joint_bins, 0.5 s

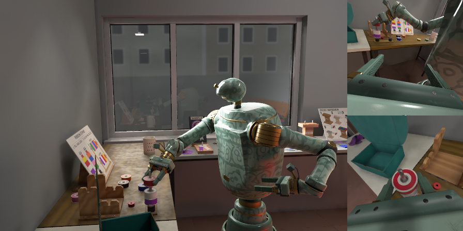R joints 71 4 -68 89 40 -77 -111, 612 118 967, 72 43 -54, 51 -86 0, 59. L joints -66 5 51 137 164 -93 103, 148 284 943, 62 -77 -15, -78 -63 -4, 110. Torso joints 274. Base. Camera 875 1219 1419, -32 -94 -14, -94 33 -2

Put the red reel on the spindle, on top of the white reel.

120 129 121 121 114 144 128 128 128 128 128 128 128 128 128 255 128 128 128 128
